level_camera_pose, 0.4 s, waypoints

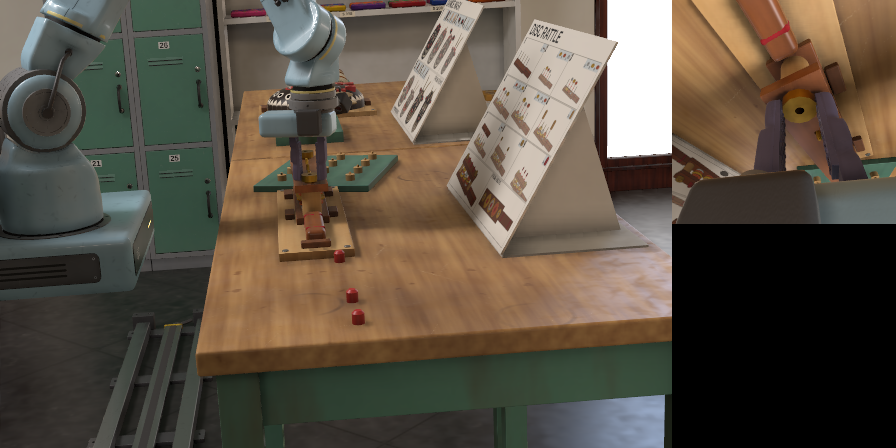R -45 319 1575, 0 100 0, -98 0 21, 23. Base. Camera 405, -1 25 97, 100 6 0
R489580644500600500402500521023 B500500500

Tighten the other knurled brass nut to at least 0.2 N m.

R489580643500600500406500535000
